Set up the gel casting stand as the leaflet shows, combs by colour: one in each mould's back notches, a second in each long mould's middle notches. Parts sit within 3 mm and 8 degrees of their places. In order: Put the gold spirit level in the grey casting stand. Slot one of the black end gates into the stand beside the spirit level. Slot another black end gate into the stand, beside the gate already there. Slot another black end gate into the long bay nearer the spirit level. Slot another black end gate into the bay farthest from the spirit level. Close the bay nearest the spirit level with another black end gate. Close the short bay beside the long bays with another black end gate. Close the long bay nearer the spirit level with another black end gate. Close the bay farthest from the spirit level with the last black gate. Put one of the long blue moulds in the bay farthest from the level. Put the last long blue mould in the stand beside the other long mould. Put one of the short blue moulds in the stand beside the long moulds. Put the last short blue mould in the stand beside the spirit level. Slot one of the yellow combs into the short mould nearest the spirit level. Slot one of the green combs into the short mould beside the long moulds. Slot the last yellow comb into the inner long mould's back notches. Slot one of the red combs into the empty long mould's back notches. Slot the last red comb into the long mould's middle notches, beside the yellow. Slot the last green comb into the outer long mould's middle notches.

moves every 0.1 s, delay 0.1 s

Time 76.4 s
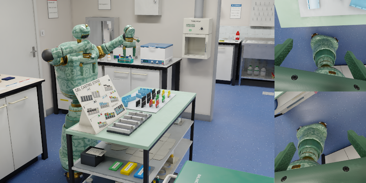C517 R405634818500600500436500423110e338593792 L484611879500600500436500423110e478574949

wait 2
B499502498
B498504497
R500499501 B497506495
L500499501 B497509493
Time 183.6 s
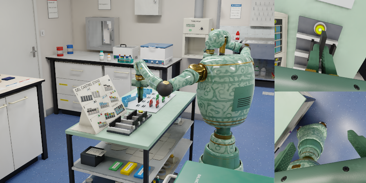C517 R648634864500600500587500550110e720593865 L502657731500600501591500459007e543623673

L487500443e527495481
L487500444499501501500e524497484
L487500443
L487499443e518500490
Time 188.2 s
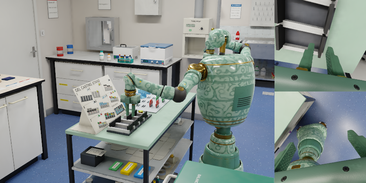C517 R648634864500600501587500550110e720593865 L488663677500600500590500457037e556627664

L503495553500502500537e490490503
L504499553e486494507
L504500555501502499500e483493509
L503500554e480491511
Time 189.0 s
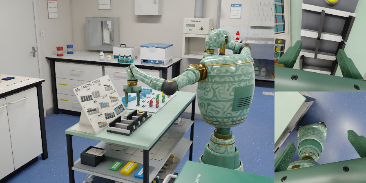C517 R648634864500600501587500550110e720593865 L491661723500600500588500452074e541619673

L503500554501502500500
L502500553e473493528
L502500554500502500500e472494532
L502500554
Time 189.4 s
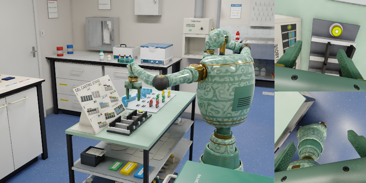C517 R648634864500600501587500550110e720593865 L492662746500600500587500450074e530616686

L501499554501502500500
L500499552501502500500
L499499553
L496500551501501500500
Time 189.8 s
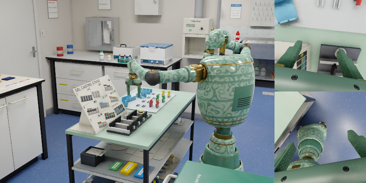C517 R648634864500600501587500550110e720593865 L492661769500600500586499448074e520612703

L495500547501502500500
L495501537
L496501526501501501500e494495524
L498501513
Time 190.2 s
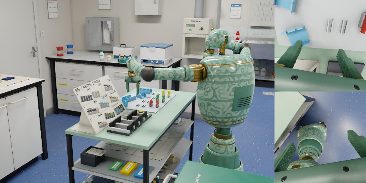C517 R648634864500600501587500550110e720593865 L490662785501600500584499446074e515610718

hold
hold
hold
B501498495
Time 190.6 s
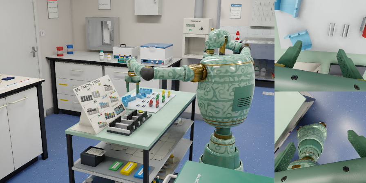C517 R648634864500600501587500550110e720593865 L490662787500600500584500446074e515610719

B505494481
B509489465
B511486456
B510487460
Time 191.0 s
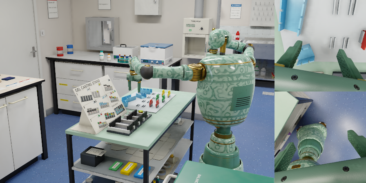C517 R660634869500600501591500542110e732593863 L496662806500600500579500439074e515610736

B507492474
L498499497500500500500
hold
hold
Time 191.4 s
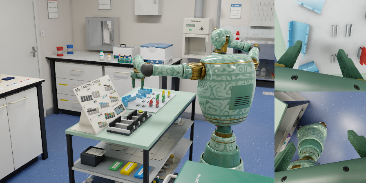C517 R667634870500600501593500538110e738593862 L499662815500600500576500436074e516610745

hold
hold
hold
hold
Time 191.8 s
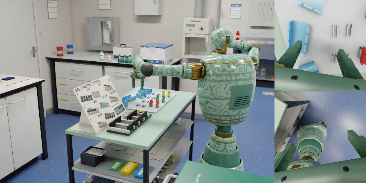C517 R667634871500600501593500538110e738593862 L499662815500600500576500435074e516610745

L498494500
L494490501
L485497503
L476509505
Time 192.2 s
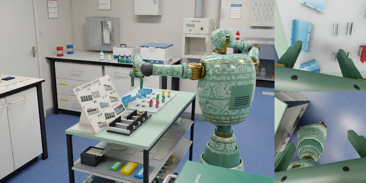C517 R667634871500600501593500538110e738593862 L496660816500600500576500435074e516609746

L472520506
L472525506
L477526505
L482524504
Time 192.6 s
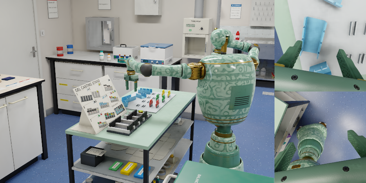C517 R667634871500600501593500538110e738593862 L485670818501600500576499435074e516612753

L488520502
L494515501
L498508500
hold
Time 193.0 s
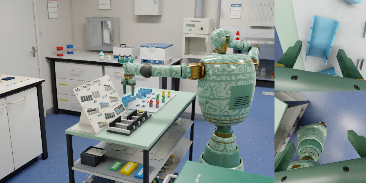C517 R667634871500600501593500538110e738593862 L482676819500600500576500435074e516615756

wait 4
L501500500
hold
hold
hold
L501503500500499500500
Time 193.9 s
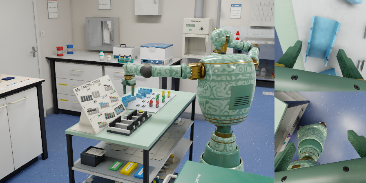C517 R667634871500600501593500538110e738593862 L482677819500600500576500435074e516615756

L501507500
L501511500
L500512500
L500510500
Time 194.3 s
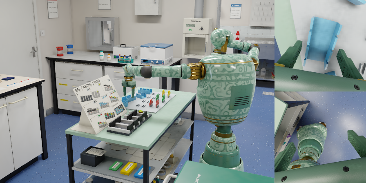C517 R667634871500600501593500538110e738593862 L482681819500600500577500436074e516616757

L501506500
L501503500
hold
hold
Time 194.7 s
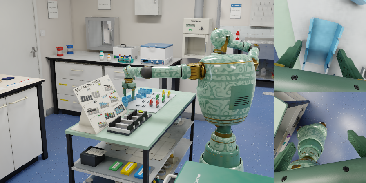C517 R667634871500600501593500538110e738593862 L482683820500600500577500436074e516617757

L500499500500500500477
hold
hold
hold
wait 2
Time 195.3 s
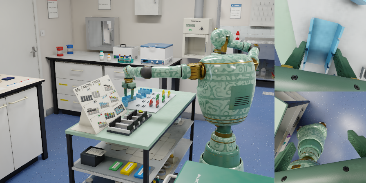C517 R667634871500600501593500538110e738593862 L482683820500600500577500436056e516617757

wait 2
L500490499500497500495
L500479499500494500500
L502466496500490500500
L504460490500486500500
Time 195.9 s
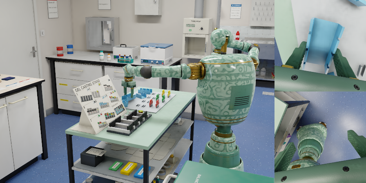C517 R667634871500600501593500538110e738593862 L482677819500600500581500441056e516614755

L507461476500483500500
L511469461499483499500
L513482450499484499500
L515494446500484499500
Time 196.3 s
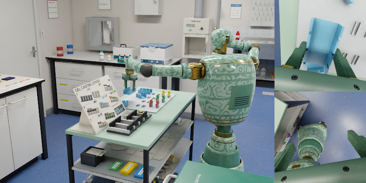C517 R667634871500600500593500538110e738593862 L485662808499600500592501462056e516611739

L516499444500483499500
L516500444499483499500
L516500444499483499500e520510450
L516500443499483499500e523512451
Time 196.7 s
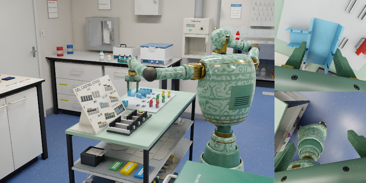C517 R667634871500600500593500538110e738593862 L492662784499600501599501486056e522614716

L514500443500483499500e527511453
L513499444500484498500e530508457
L511500442499483499500e533507459
L508500442499483499500e534506464
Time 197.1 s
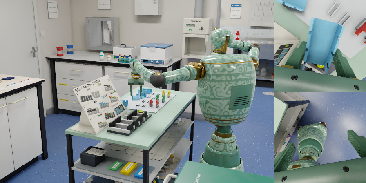C517 R667634870500600500593500538110e738593862 L497662760500600501599500510056e535619696

L504500442499483499500e534504468
L501500442499483500500e534504472
L497500442500483500500e531502477
L494500441500483500500e530502480
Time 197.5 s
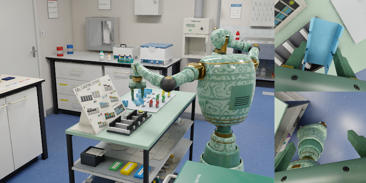C517 R667634871500600501593500538110e738593862 L499662736500600500594500535056e549621684

L490499443500483500500e523502486
L486499444499483500500e516502491
L482500446499484500500e508503496
L478500447499484500500e501502500
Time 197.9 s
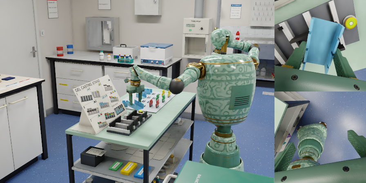C517 R667634871500600501593500538110e738593862 L494662712500600501582499557056e557622680

L475499449499484501500e495501503
L473499449499483501500e487500507
L473500449499483501500e483500510
L473501451499483501500e480501514
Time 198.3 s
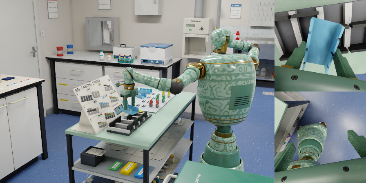C517 R667634871500600501593500538110e738593862 L483662690501600501566499575056e552622683

L477503459499484501500
L483506468499484501500
L489509480498487501500
L495509491498492501500
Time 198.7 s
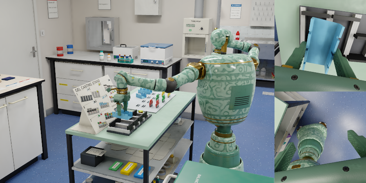C517 R667634871500600501593500538110e738593862 L475664674500600501546499589056e544621688

L498506497
L499502499500499500500
hold
hold
